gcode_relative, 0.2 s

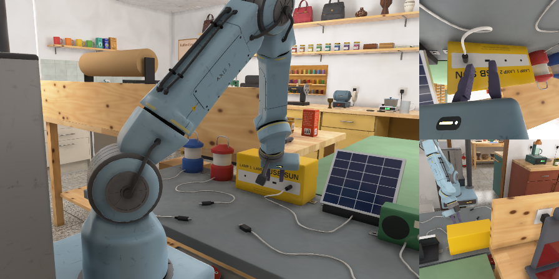R 576 2 96, 47 25 -85, -46 89 0, 27. Base. Camera -252 -448 379, 76 63 -18, 64 -77 2

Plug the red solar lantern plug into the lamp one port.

G91 G1 X-9.0 Y10.5 Z1.1 A0.1 B-0.1 C8.4 S26.6
